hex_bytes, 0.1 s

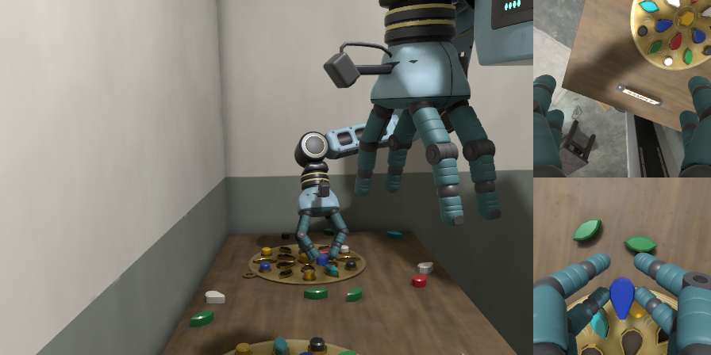R 103 299 898, 4 91 -42, -99 0 -11, 20, tips 19 -18 131, 19 18 131, -19 19 131, -19 -19 131. L 137 85 421, 0 100 0, -33 0 94, 112, tips 19 66 131, 19 -66 131, -19 -66 131, -19 66 131. Base. Camera 374, -1 15 99, 100 4 0

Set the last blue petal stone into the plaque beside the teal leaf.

79D7B77D086180372BD1D800800800800800800800800800800800800801804800800800800000800800800800800800800800800800800800800800800
